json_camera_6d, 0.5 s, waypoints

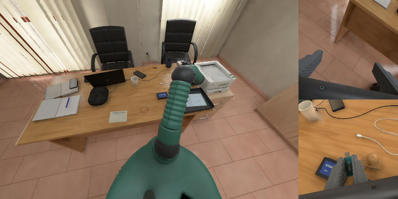R 208 -135 903, -48 1 88, 73 -54 41, 17. L -520 620 255, -31 -14 94, 83 -53 19, 110. Base. Head -58 53. Camera 772, 0 -61 -79
{"right": {"position": [0.208, -0.135, 0.903], "rotation": [-0.481, -0.841, -0.250, 0.733, -0.541, 0.411], "gripper": 0.017}, "left": {"position": [-0.520, 0.620, 0.255], "rotation": [-0.467, -0.838, -0.283, 0.828, -0.527, 0.193], "gripper": 0.110}, "base": [0.000, 0.000, 0.000], "head": [-1.013, 0.919]}

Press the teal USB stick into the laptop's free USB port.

{"right": {"position": [0.211, -0.135, 0.908], "rotation": [-0.479, -0.842, -0.248, 0.733, -0.539, 0.414], "gripper": 0.000}, "left": {"position": [-0.517, 0.616, 0.255], "rotation": [-0.465, -0.839, -0.282, 0.828, -0.525, 0.197], "gripper": 0.110}, "base": [-0.005, -0.115, 0.238], "head": [-1.013, 0.919]}
